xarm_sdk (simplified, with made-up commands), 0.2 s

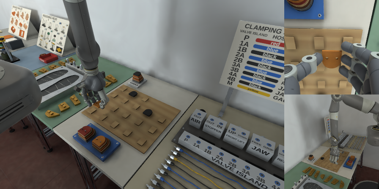R 471 51 885, 2 1 -100, 22 97 2, 39, tips 0 -32 176, 30 28 178, 0 31 178, -30 29 178. Base. Camera -42 -445 1451, 72 35 -60, 44 -90 1
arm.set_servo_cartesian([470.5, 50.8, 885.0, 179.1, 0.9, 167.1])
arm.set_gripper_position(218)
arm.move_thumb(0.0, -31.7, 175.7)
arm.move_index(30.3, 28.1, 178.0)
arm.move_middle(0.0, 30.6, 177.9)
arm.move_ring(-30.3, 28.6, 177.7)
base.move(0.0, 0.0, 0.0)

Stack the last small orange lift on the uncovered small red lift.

arm.set_servo_cartesian([424.0, 30.4, 890.9, 179.4, 0.2, 167.7])
arm.set_gripper_position(133)
arm.move_thumb(0.0, -28.7, 174.7)
arm.move_index(30.3, 26.8, 177.1)
arm.move_middle(0.0, 27.4, 177.0)
arm.move_ring(-30.3, 28.3, 177.7)
